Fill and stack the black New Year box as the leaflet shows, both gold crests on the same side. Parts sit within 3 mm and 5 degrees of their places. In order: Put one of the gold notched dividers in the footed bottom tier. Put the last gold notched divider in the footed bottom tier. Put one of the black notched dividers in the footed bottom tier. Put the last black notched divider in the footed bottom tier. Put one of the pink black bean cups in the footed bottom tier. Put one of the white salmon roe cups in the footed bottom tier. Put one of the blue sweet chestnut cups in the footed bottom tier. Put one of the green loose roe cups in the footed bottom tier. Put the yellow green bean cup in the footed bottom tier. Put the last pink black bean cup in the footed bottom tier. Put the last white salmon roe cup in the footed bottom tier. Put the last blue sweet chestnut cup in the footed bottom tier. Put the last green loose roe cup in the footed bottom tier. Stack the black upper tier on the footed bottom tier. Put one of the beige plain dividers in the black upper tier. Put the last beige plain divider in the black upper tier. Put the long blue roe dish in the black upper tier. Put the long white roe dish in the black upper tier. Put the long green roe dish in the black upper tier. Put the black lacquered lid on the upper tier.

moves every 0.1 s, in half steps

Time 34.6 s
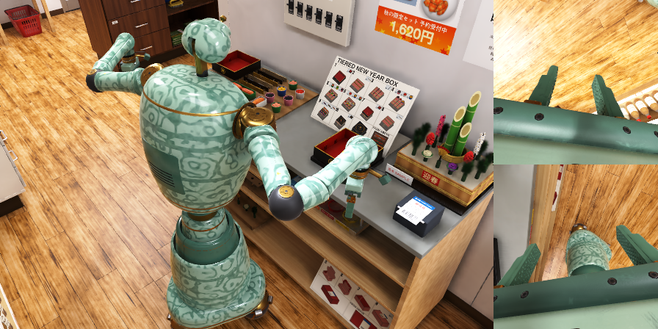C540 R574741485500600500466500406110e518690440 L354745698500600499488499401050e341700628

R503508483
hold
hold
R500500500
B501501497
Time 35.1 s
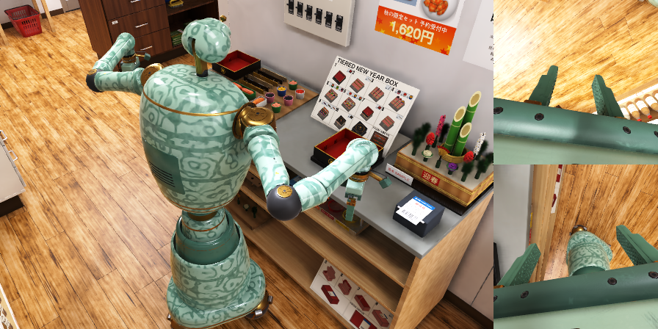C540 R575741483500600500465500406110e517690440 L354745698500600500488500401050e341700628

B503502488
B506504475
B510506463
B513508453
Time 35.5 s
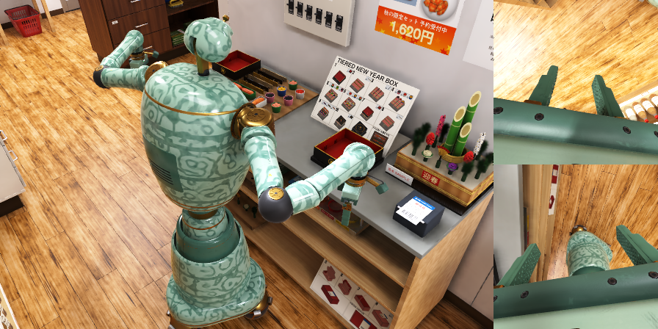C540 R570741477500600500458500409110e510690438 L366745707500600500481500402050e347700638

B515510444
B517511435
B519511429
B520512425
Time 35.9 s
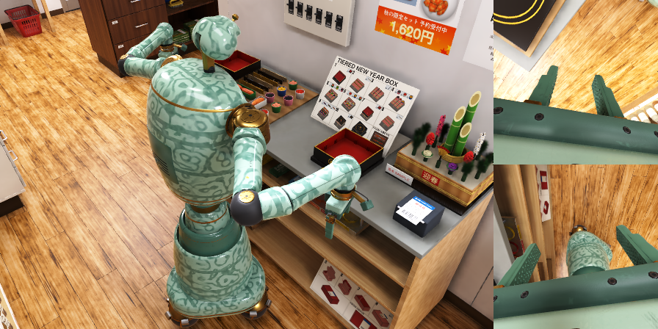C540 R560741465500600500444500417110e491690436 L395745725500600500466500406050e369700663

B520513423
B521512423
B520512427
B519512430
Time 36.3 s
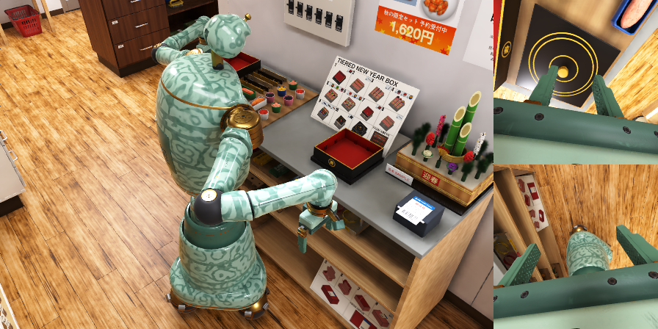C540 R539741449500600500425500434110e468690438 L446745743500600500443500418050e401699687

B517510437
B515509444
B512508454
B509506466
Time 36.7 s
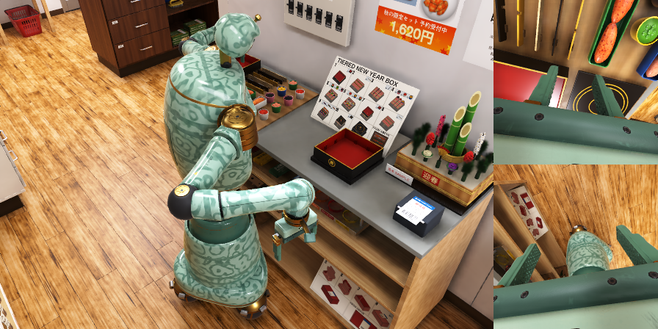C540 R525741442500600500415500447110e451690443 L479745747499600500431500428050e428699700

B505504479
B502502490
hold
hold
